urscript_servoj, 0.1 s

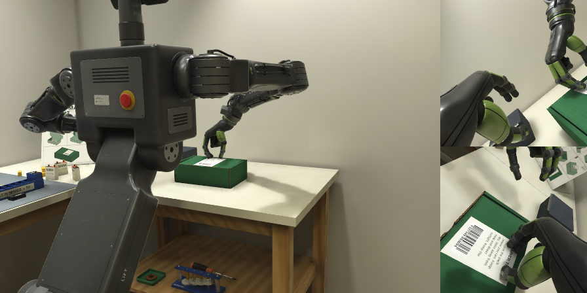R joints 89 23 -106 84 -62 47 138, 458 10 888, -9 -4 -100, -2 100 -4, 29, tips 15 24 124, 24 70 125, 6 67 124, -10 41 66, -21 39 59. L joints 17 68 -59 142 -38 -52 89, 407 173 947, 67 -18 -72, -69 21 -69, 50, tips 15 -14 124, 24 -79 125, 6 -79 125, -10 -40 66, -21 -39 59. Torso joints 425. Base. Camera -774 -676 1184, 87 47 -18, 47 -88 -3
servoj([1.5485, 0.3963, -1.8561, 1.4688, -1.0795, 0.8254, 2.4059]) # right
rq_move(177) # right
set_thumb([0.015, 0.024, 0.124]) # right
set_index([0.024, 0.070, 0.125]) # right
set_middle([0.006, 0.067, 0.124]) # right
set_ring([-0.010, 0.041, 0.066]) # right
set_little([-0.021, 0.039, 0.059]) # right
servoj([0.3031, 1.1951, -1.0370, 2.4765, -0.6571, -0.9156, 1.5596]) # left
rq_move(123) # left
set_thumb([0.015, -0.014, 0.124]) # left
set_index([0.024, -0.079, 0.125]) # left
set_middle([0.006, -0.079, 0.125]) # left
set_ring([-0.010, -0.040, 0.066]) # left
set_little([-0.021, -0.039, 0.059]) # left
set_torso([0.425])
set_base([0.000, 0.000, 0.0000])

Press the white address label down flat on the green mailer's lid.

servoj([1.5481, 0.3978, -1.8626, 1.4688, -1.0842, 0.8275, 2.4071]) # right
rq_move(174) # right
set_thumb([0.015, 0.024, 0.125]) # right
set_index([0.023, 0.069, 0.125]) # right
set_middle([0.006, 0.069, 0.125]) # right
servoj([0.2732, 1.4861, -0.9822, 2.4691, -0.7170, -0.6742, 1.8470]) # left
set_index([0.023, -0.080, 0.125]) # left
set_little([-0.021, -0.040, 0.059]) # left
set_base([0.000, 0.000, -0.0001])
